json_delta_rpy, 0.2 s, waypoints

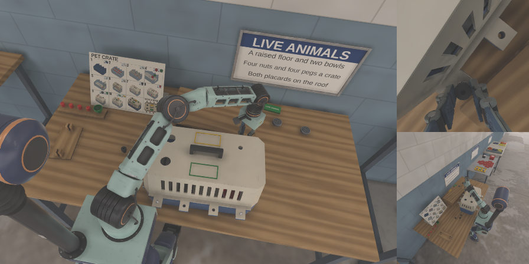R 517 -415 186, -1 0 -100, 59 81 0, 26. Base. Camera -223 -269 1192, 58 6 -81, 17 -98 5

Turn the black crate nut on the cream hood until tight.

{"arm": {"position": {"x": 1.9, "y": 3.1, "z": -1.0}, "rotation": {"roll": 0.0, "pitch": -0.5, "yaw": 0.0}, "grip": 0.27}}
